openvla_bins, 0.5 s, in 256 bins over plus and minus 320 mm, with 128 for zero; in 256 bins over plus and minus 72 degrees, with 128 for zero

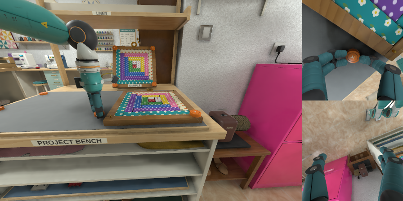R 458 -115 -84, 0 93 37, -95 -11 28, 126, tips 0 -75 146, 12 74 147, -12 74 147. L -186 47 360, -2 91 41, 54 36 -77, 25, tips 0 22 129, 12 -20 130, -12 -19 130. Base. Head 18 22. Camera 196, 0 -93 -37

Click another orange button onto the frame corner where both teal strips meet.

128 128 128 128 128 128 255 128 128 128 128 128 128 128 128 128 143 120 113 126 118 122 20 128 128 128 128 128 128 128 128 128 128 128 128 128 128
